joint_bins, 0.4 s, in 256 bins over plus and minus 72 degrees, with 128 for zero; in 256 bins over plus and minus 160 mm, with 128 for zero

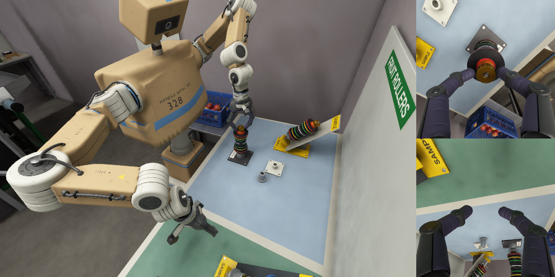R joints 102 64 -113 104 -60 14 -34, 380 -346 105, 9 33 -94, -97 26 0, 39, tips 0 -28 146, 0 27 146. L joints 131 -4 -124 107 -43 29 -118, 329 61 188, 0 0 -100, -75 -66 0, 32, tips 0 25 145, 0 -24 146. Torso joints 587. Base. Camera 587 -558 704, -44 62 -65, 86 50 -11

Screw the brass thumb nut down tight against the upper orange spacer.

128 128 128 128 128 128 128 78 128 128 128 128 128 128 122 132 137 126 115 126 210 70 128 129 129 128 127 129 127 128 128 128
